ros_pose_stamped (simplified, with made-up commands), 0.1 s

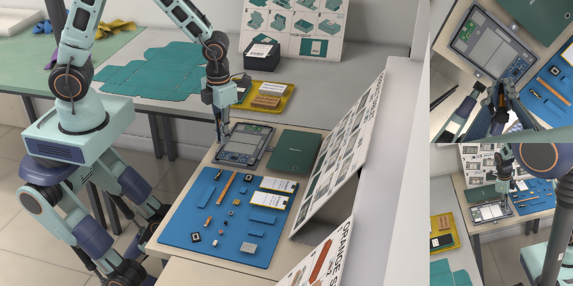R 414 124 848, -1 0 -100, 81 -59 0, 12. Base. Camera 889 -959 1642, -35 75 -57, 93 37 -8
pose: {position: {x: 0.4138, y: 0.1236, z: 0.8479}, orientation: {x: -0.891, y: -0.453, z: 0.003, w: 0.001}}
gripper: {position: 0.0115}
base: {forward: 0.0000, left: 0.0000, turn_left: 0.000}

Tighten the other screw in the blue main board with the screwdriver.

pose: {position: {x: 0.4129, y: 0.1246, z: 0.8469}, orientation: {x: -0.760, y: -0.650, z: 0.003, w: 0.000}}
gripper: {position: 0.0062}
